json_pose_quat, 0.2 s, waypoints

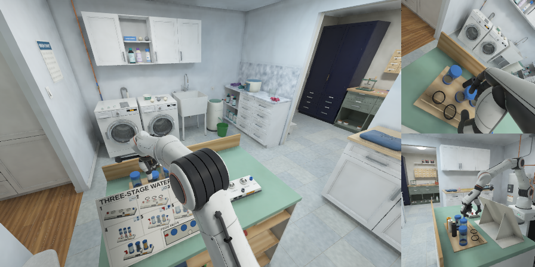R 712 285 1022, -14 -9 -99, 97 17 -15, 32, tips 22 30 158, 23 103 160, 8 62 106, -14 57 94, -31 55 85. Base. Camera 31 140 1644, 86 -18 -48, -20 -98 0
{"arm": {"position": [0.712, 0.285, 1.022], "rotation": [0.022, -0.639, -0.765, 0.080], "gripper": 0.032, "thumb": [0.022, 0.030, 0.158], "index": [0.023, 0.103, 0.160], "middle": [0.008, 0.062, 0.106], "ring": [-0.014, 0.057, 0.094], "little": [-0.031, 0.055, 0.085]}, "base": [0.000, 0.000, 0.000]}

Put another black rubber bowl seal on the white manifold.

{"arm": {"position": [0.706, 0.313, 1.005], "rotation": [0.019, -0.694, -0.714, 0.089], "index": [0.022, 0.103, 0.160], "little": [-0.030, 0.055, 0.084]}}
